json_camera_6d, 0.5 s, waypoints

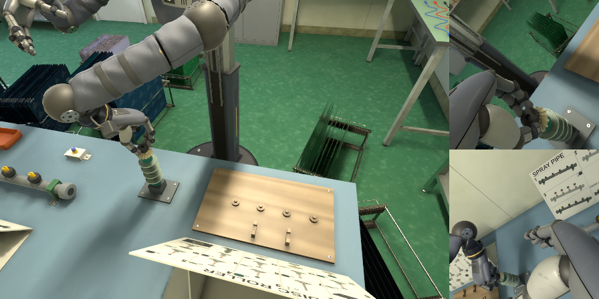R -439 -293 635, 80 60 -2, -59 77 -24, 96, tips 15 -12 123, 21 106 124, 4 106 125, -13 107 122, -28 104 102. L -219 -9 687, 4 68 73, -63 58 -51, 19, tips 21 -29 124, 23 -65 125, 5 -62 125, -10 -43 56, -22 -41 51. Base. Camera 676, -4 -69 -73
{"right": {"position": [-0.439, -0.293, 0.635], "rotation": [0.133, -0.204, -0.970, -0.589, 0.771, -0.243], "gripper": 0.096, "thumb": [0.015, -0.012, 0.123], "index": [0.021, 0.106, 0.124], "middle": [0.004, 0.106, 0.125], "ring": [-0.013, 0.107, 0.122], "little": [-0.028, 0.104, 0.102]}, "left": {"position": [-0.219, -0.009, 0.687], "rotation": [0.777, 0.440, -0.450, -0.628, 0.583, -0.515], "gripper": 0.019, "thumb": [0.021, -0.029, 0.124], "index": [0.023, -0.065, 0.125], "middle": [0.005, -0.062, 0.125], "ring": [-0.010, -0.043, 0.056], "little": [-0.022, -0.041, 0.051]}, "base": [0.000, 0.000, 0.000]}

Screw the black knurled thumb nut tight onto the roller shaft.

{"right": {"position": [-0.438, -0.293, 0.635], "rotation": [0.134, -0.204, -0.970, -0.589, 0.770, -0.244], "gripper": 0.096, "thumb": [0.015, -0.012, 0.123], "index": [0.021, 0.106, 0.124], "middle": [0.004, 0.106, 0.125], "ring": [-0.013, 0.107, 0.122], "little": [-0.028, 0.104, 0.102]}, "left": {"position": [-0.218, -0.009, 0.687], "rotation": [0.777, 0.440, -0.450, -0.628, 0.584, -0.514], "gripper": 0.004, "thumb": [0.007, -0.059, 0.111], "index": [0.021, -0.047, 0.119], "middle": [0.006, -0.050, 0.118], "ring": [-0.010, -0.042, 0.056], "little": [-0.022, -0.041, 0.051]}, "base": [0.000, 0.000, 0.000]}
